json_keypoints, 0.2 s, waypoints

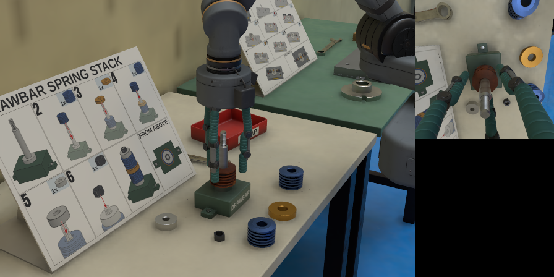R 441 200 81, 0 0 -100, -80 -60 0, 63. Camera -71 1151 631, 45 -79 -41, -87 -50 0
{"arm": {"points": [441.3, 199.5, 201.1, 474.5, 224.2, 81.1, 408.1, 175.1, 81.0]}}

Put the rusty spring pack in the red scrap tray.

{"arm": {"points": [441.0, 198.2, 195.1, 457.6, 211.8, 75.1, 423.4, 186.5, 75.0]}}
